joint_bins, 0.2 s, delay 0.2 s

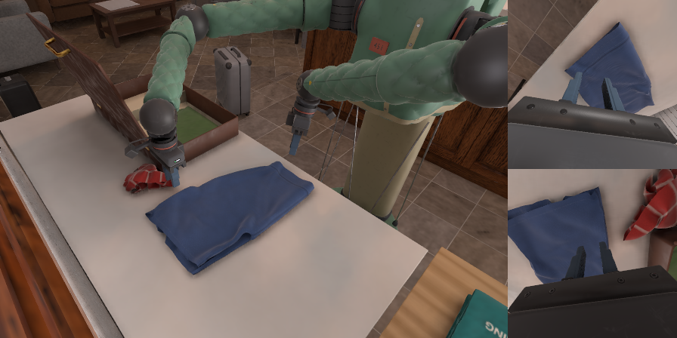R joints 86 40 -94 89 86 -83 51, 871 -218 124, 1 0 -100, -3 -100 0, 26. L joints 106 14 -118 131 72 -69 -114, 504 -79 122, 25 0 -97, 78 59 20, 37. Torso joints 687. Base. Camera 1146 394 736, -52 -53 -67, -72 69 1

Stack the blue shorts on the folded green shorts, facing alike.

129 132 128 143 127 127 129 61 128 137 130 130 134 127 146 121 125 128 128 128
